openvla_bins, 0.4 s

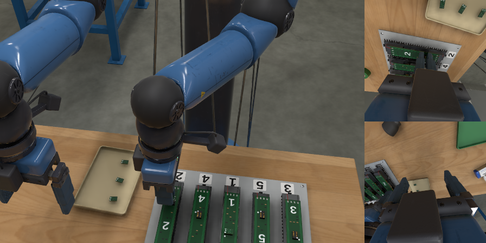R -231 120 637, 1 72 70, -98 -14 15, 94. L -30 132 726, 3 72 70, 15 -69 71, 9. Camera 1519, -1 -72 -70

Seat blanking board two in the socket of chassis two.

128 128 128 128 128 128 255 127 130 131 130 127 129 22
